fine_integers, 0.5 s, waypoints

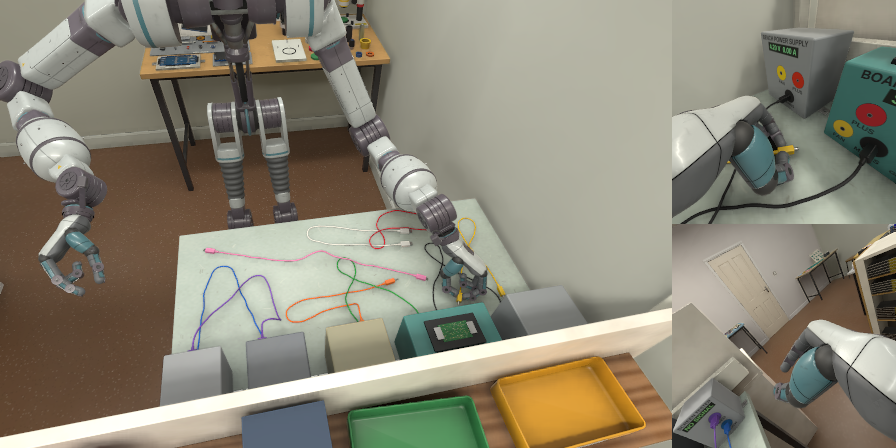R 607 -395 161, 74 51 -44, 57 -82 1, 12, tips 22 35 153, 23 80 155, 8 55 93. L 725 518 -1, 44 -20 -88, -42 -91 0, 0, tips 24 -42 132, 27 -69 136, 9 -55 86. Base. Camera 1180 28 943, -63 17 -76, 21 98 4
60735,-39470,16075,-23127,-7296,-14539,1162,2189,3549,15310,2332,8047,15473,835,5455,9323,72540,51818,-107,28761,-6300,7367,0,2449,-4187,13245,2722,-6912,13550,875,-5463,8581,0,0,0

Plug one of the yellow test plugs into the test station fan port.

60772,-39460,16143,-23125,-7149,-14564,1168,2179,3482,15381,2299,8197,15470,831,5462,9330,72540,51818,1493,28767,-6306,7371,0,2648,-6088,12345,3122,-5113,12451,877,-5518,7999,19,5,-3
